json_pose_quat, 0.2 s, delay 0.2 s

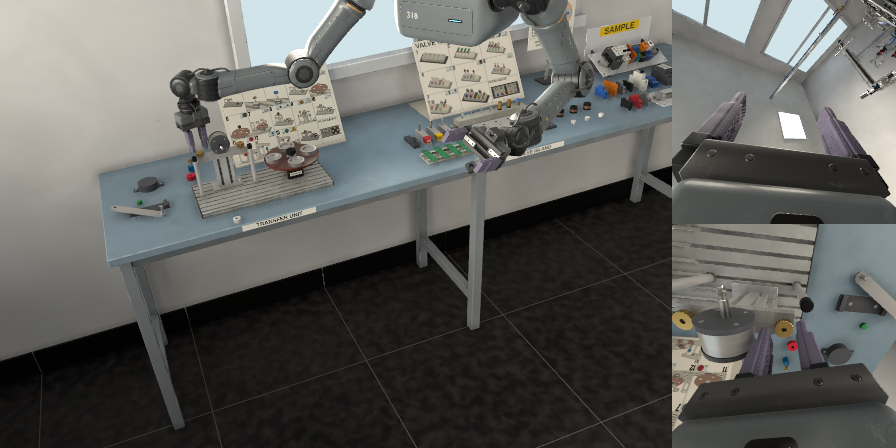R 473 -643 999, 0 0 -100, 97 -24 0, 33. L 423 290 1199, 96 -6 28, 18 90 -40, 94. Base. Camera 1555 944 1871, -61 -58 -55, -64 76 -9
{"right": {"position": [0.473, -0.643, 0.999], "rotation": [0.001, 0.787, 0.617, -0.001], "gripper": 0.033}, "left": {"position": [0.423, 0.290, 1.199], "rotation": [0.774, -0.109, 0.591, -0.197], "gripper": 0.094}, "base": [0.000, 0.000, 0.000]}

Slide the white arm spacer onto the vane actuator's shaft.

{"right": {"position": [0.491, -0.627, 1.036], "rotation": [-0.001, 0.757, 0.653, 0.001], "gripper": 0.038}}
